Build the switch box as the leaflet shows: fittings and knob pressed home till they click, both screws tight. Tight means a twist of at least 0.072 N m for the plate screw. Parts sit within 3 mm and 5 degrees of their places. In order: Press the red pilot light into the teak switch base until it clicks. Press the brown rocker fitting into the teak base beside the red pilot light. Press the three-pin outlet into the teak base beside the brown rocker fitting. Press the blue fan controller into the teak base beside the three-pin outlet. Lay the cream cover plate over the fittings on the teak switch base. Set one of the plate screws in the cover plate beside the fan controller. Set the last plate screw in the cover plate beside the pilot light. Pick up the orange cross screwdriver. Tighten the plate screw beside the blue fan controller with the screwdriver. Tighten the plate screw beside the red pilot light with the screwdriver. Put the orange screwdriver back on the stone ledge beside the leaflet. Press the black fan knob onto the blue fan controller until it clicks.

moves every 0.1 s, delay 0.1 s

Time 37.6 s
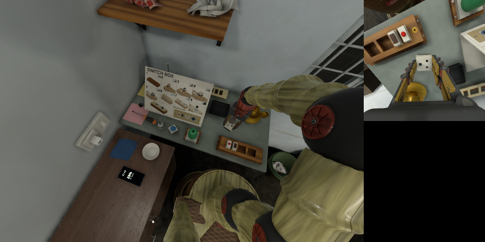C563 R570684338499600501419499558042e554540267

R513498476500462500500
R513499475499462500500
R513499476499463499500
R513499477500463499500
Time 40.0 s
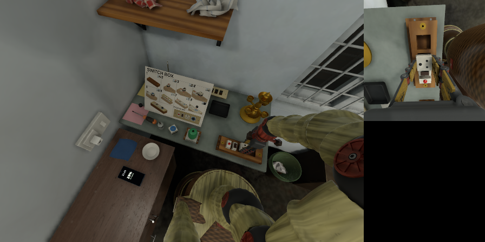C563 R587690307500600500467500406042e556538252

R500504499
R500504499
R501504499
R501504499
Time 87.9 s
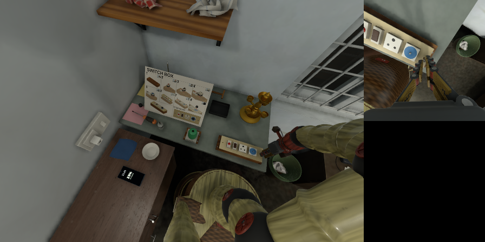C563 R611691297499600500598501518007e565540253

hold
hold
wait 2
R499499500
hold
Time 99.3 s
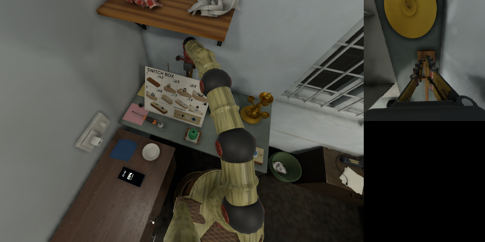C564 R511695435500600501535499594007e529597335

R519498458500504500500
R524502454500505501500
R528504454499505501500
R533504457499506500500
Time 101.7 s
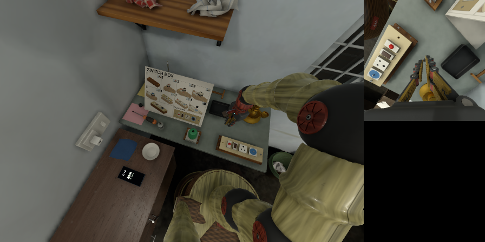C563 R568686340500600501456499590007e554541270

R488501462499464500500
R488502464499465500500
R489503467499467500500
R491505473499473500500
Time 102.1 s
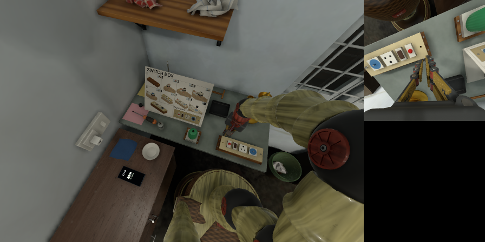C563 R563687325500600501417500556007e551538259

R493507481499481500500
R496507489499489500500
R499505495
R501502497500499501500
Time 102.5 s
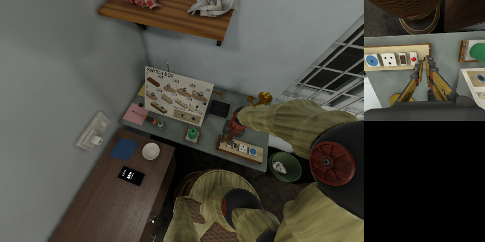C563 R560690318501600500406500534007e550538255

R501500498
hold
hold
hold
hold
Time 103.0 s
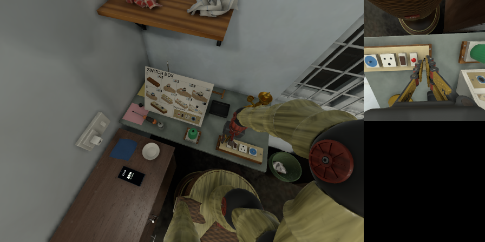C563 R560691318500600500406500533007e550538256

R500499500
hold
hold
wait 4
R500501500
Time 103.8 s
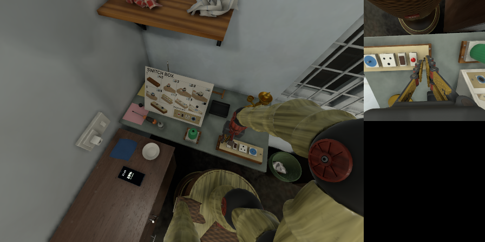C563 R560691318500600500406500534007e550538256

R500503500
R501504499
R501502499
R501501499
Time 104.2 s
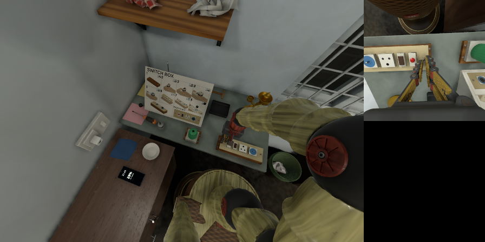C563 R560692318500600500406500534007e550539257

R501502499
R501503498
R500503499
R500501499
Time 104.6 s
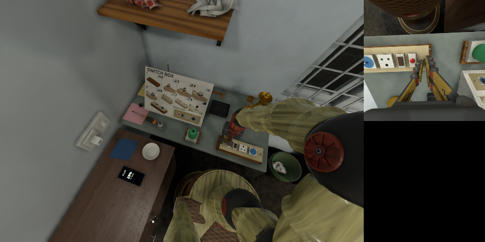C563 R560694318500600500406500534007e550540259

hold
hold
R501499498
R501500499500500500510
hold
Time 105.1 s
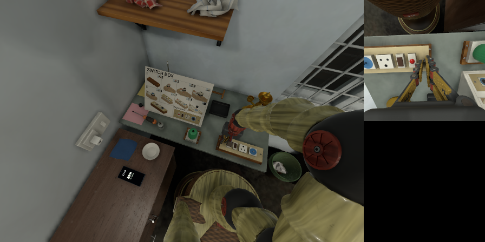C563 R560694318500600500406500534007e551540259

hold
hold
hold
hold
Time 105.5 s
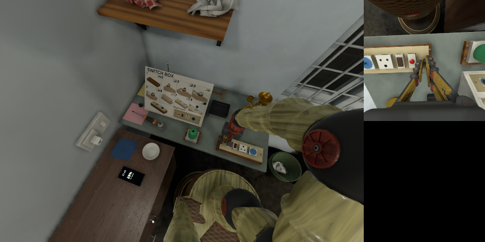C563 R560695318500600500406500534010e551540260

hold
hold
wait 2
R496493500500499500500
R489486501500497500535
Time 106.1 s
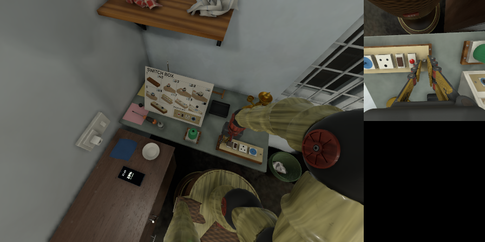C563 R560695318500600500406500533017e551540259

R478480504500494500500
R468478507500491501500
R459478510500489501500
R454480511500487501500
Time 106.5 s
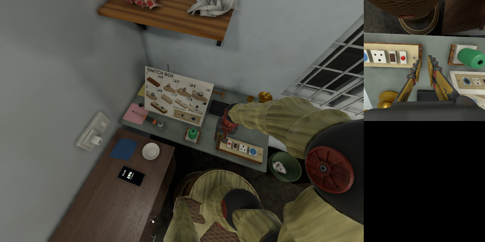C563 R549687321500600500403500524022e548537255

R450482512500486501500
R449484512500486501500
R448486512500486501500
R448488512500486501500
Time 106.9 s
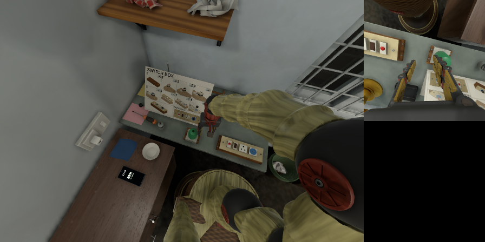C563 R528680327501600500400501504053e544536254

R448491513500485502500
R447493513500485502500
R447496513500485501500
R447499514500484501500
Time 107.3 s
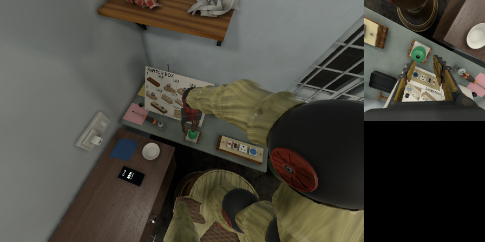C563 R505676332501600500402501483052e537537260

R447502515500484502500
R448504516500484502500
R449506516500482501500
R449508517501481501500
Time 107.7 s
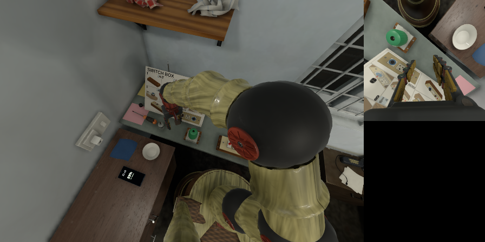C563 R483678339500600500408500460052e527540270

R450511519501481501500
R452513521500480501500
R454516523500478501500
R456517525501477502500
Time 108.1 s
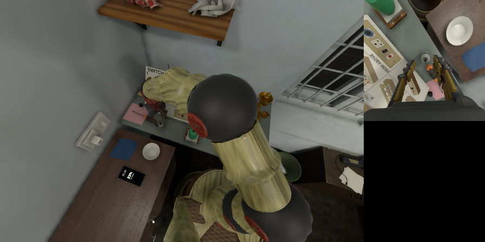C563 R462683347501600500424500435052e514548281

R460517524501478501500
R466515521501480501500
R475512516501485501500
R485507510501490501500
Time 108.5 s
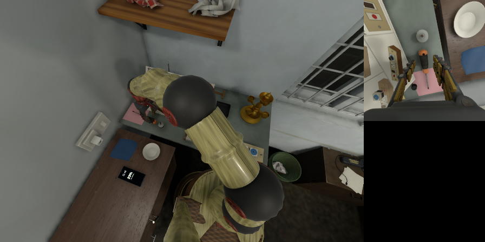C563 R447690357500600500447500415052e503559290

R494502504500495501500
R499499501500498501500
hold
hold
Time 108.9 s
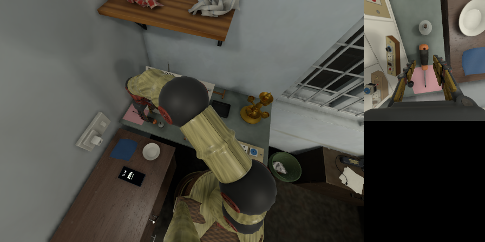C563 R444692359500600500453500412052e500562293

hold
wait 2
R501503499
R501509499
R500514499
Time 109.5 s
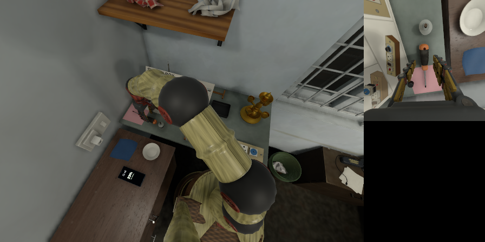C563 R444693359500600500453500412052e500562294

R500516499
R500518499
R501517499
R501515498
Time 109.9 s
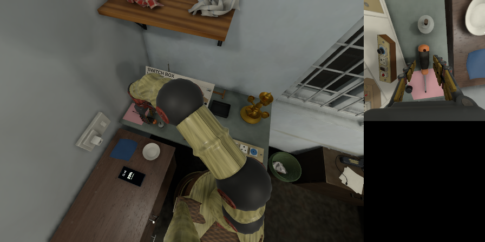C563 R443701359500600500453500412052e498566296

R501511498
R500506499
R500502499
R501500499
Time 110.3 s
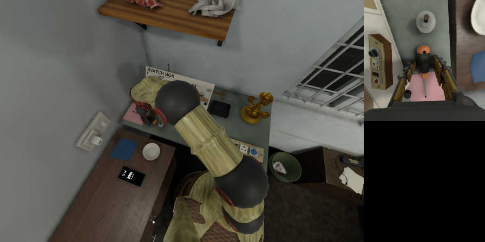C563 R443706359500600500453500412052e496569297

hold
R501498499500500500476
hold
hold
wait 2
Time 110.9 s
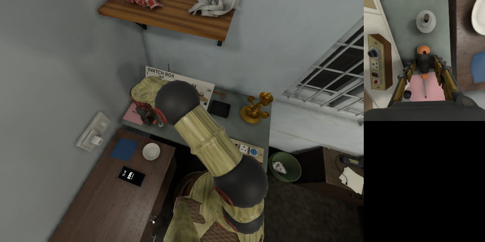C563 R443706359500600500453500412052e496570297

hold
hold
hold
hold
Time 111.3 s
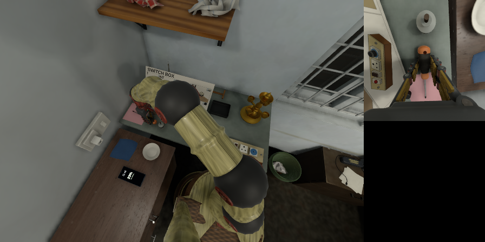C563 R443706359500600500453500412033e496570297

hold
R501498499501500500495
hold
hold
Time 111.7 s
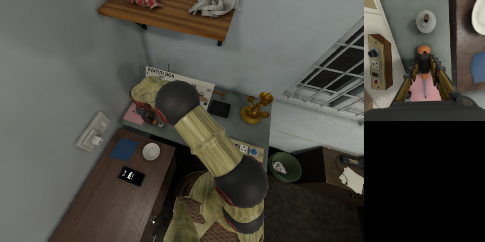C563 R444706359500600500453500412032e496569297

hold
hold
hold
hold
R502489500500498500500
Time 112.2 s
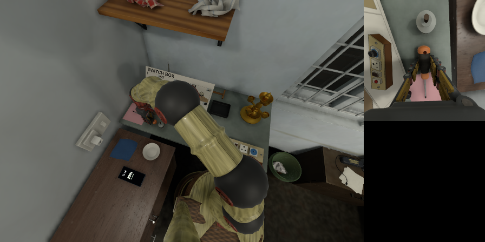C563 R444706359500600500452500412032e496569297

R505480501500496500500
R511468503500494501500
R519461504500493500500
R528457501500495500500
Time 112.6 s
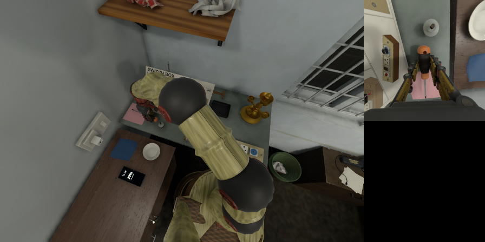C563 R447697360499600500459500409032e500565295

R534460495500499500500
R538464487500507500500
R540468481499515499500
R540473477499522499500
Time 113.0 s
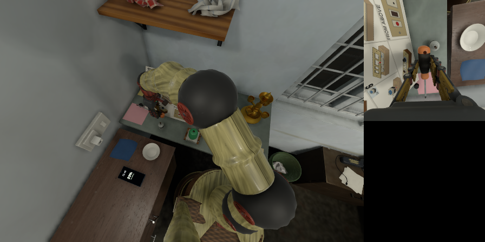C563 R461682358499600501455500411032e510553288

R538477475499526499500
R535480474499529500500
R533483475499530500500
R531486477498530499500
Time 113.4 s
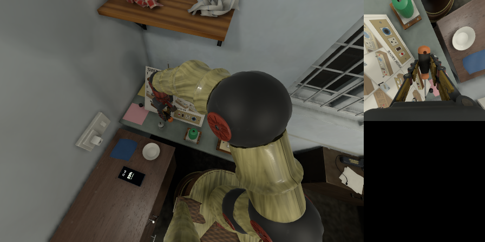C563 R476673348499600501425499434032e522543277

R530489479497529498500
R527491481494529497500
R526492482491528497500
R524493484488527497500
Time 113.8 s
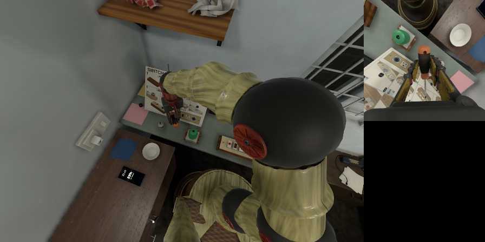C563 R488669340500600494404499471032e529539270

R523494485487527498500
R521495487485526499500
R520495488485525500500
R520497489484525502500
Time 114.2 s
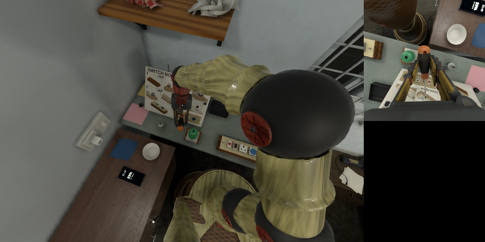C563 R497667334496597475400498509032e532538272

R519498490484525504500
R519499491485524505500
R518499492486524506500
R517499492488525507500
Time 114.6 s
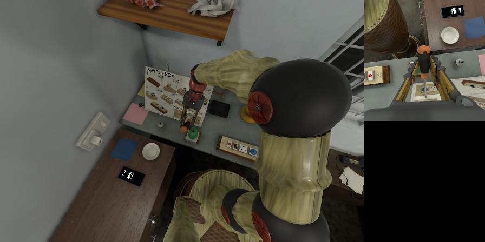C563 R505666331478588458410499545032e537540278

R517500493490526507500
R518501495491527507500
R517502496493527507500
R517503497495527506500
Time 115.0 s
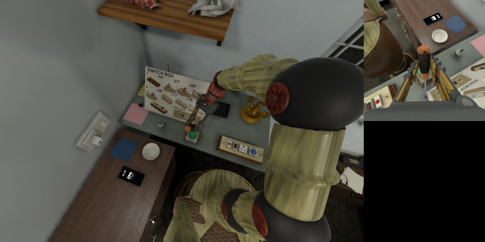C563 R512667329451577459435499576032e545541281

R517503497496528505500
R517504497498528504500
R517505498499528503500
R517505499499528502500
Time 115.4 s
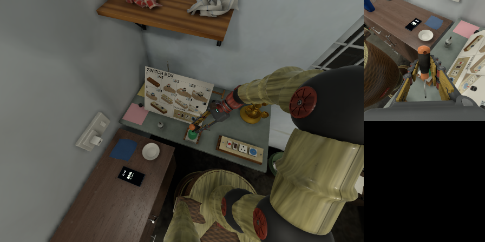C563 R518669328432571480471499596032e553541276

R517505499499529502500e509499478
R517506499500528501500
R516507499500526500500
R513508500500521500500
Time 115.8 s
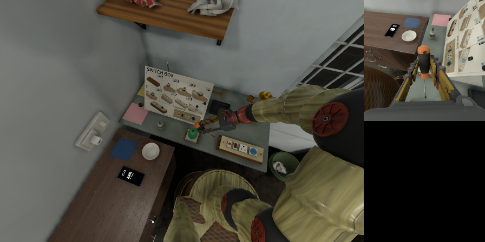C563 R526672329428569510513500599032e556539267

R510510500500516500500
R506509499500509500500
R503506499500504500500
hold
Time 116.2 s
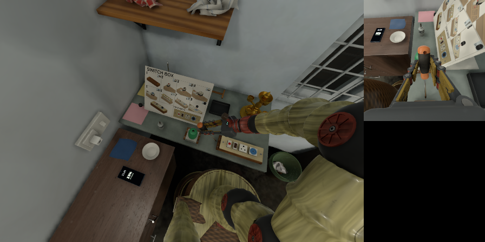C563 R529676330431568524533500595032e557540263

hold
hold
hold
hold
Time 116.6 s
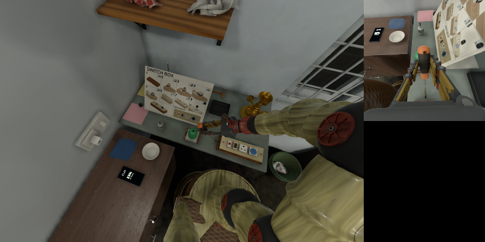C563 R529677330431568524533500594032e557540263

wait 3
R502499498
R503499498500501499500
R506498497499500497500
R508495496498500494500
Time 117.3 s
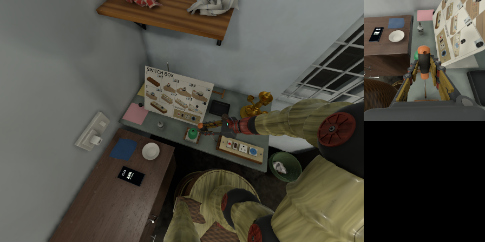C563 R530677329432569524534500594032e557540263

R510493496497500491500
R511491495496500489500
R513489495496500487500
R515488495495500485500
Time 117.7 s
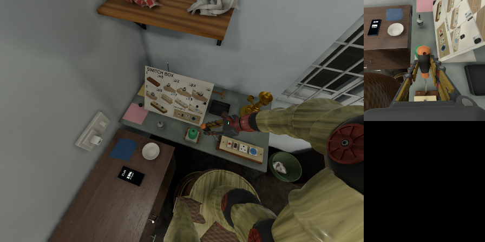C563 R534674328441578521534500594032e555536257

R516488495495500485500
R516489495495499485500
R516490495495499485500
R516491494495500485500
